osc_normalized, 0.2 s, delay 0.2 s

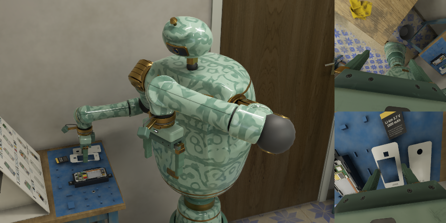R 180 -539 36, 7 -6 -100, -48 -88 2, 60. L 368 184 436, 0 0 -100, 0 -100 0, 110. Base. Camera 1017 880 1074, -62 -64 -45, -72 69 -1

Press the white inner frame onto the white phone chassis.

[0.103, 0.225, 0.031, 0.032, 0.025, 0.021, -0.04, 0.000, 0.000, 0.000, 0.000, 0.000, 0.000, -1.00, 0.000, 0.000, 0.000]
